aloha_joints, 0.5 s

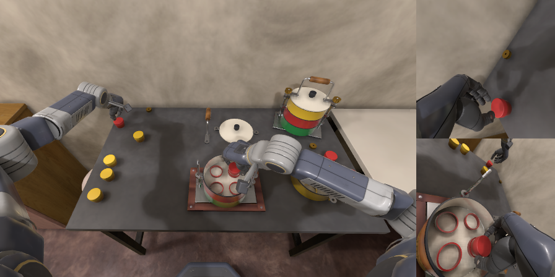R joints 52 60 -96 115 42 -64 14, 440 -87 874, 13 -11 -98, 67 74 0, 26, tips 15 18 124, 14 73 125, 6 45 63, -10 43 56, -22 42 51. L joints 35 79 -100 36 72 -37 -2, 722 407 845, 4 33 -94, -99 14 0, 20, tips 15 -29 124, 21 -64 126, 4 -64 126, -12 -65 121, -27 -67 109. Torso joints 559. Base. Head 0 50. Camera 111 1 1416, 64 0 -77, 0 -100 0
[0.613, 1.377, -1.745, 0.626, 1.263, -0.643, -0.030, 0.21, 0.015, -0.029, 0.124, 0.021, -0.064, 0.126, 0.004, -0.064, 0.126, -0.012, -0.065, 0.121, -0.027, -0.067, 0.109, 0.915, 1.044, -1.672, 2.014, 0.725, -1.116, 0.249, 0.27, 0.015, 0.018, 0.124, 0.014, 0.073, 0.125, 0.006, 0.045, 0.063, -0.010, 0.043, 0.056, -0.022, 0.042, 0.051, 0.559, 0.000, 0.000, 0.000, 0.002, 0.871]

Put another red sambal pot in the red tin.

[0.613, 1.377, -1.745, 0.626, 1.263, -0.643, -0.030, 0.20, 0.016, -0.030, 0.124, 0.021, -0.064, 0.126, 0.004, -0.064, 0.125, -0.012, -0.065, 0.121, -0.027, -0.067, 0.109, 0.902, 1.072, -1.630, 2.032, 0.765, -1.149, 0.253, 0.37, 0.015, 0.012, 0.124, 0.014, 0.081, 0.125, 0.006, 0.044, 0.072, -0.010, 0.041, 0.062, -0.021, 0.039, 0.057, 0.559, 0.000, 0.000, 0.000, 0.001, 0.871]
